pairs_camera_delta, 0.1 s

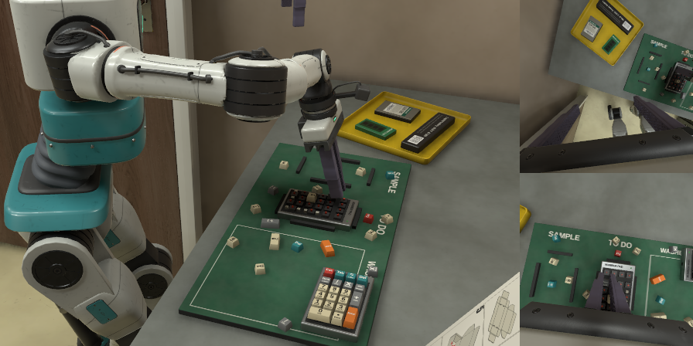R 154 31 1314, 24 86 45, -31 50 -81, 14. L 73 -367 1492, -1 85 53, 15 52 -84, 128. Base. Camera 1580, 1 -85 -53

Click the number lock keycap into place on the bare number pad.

R: position x=+0 y=+6 z=+4 grip=-6 | L: position x=+0 y=+0 z=+0 | base forward=+0 left=+0 turn_left=+0.0
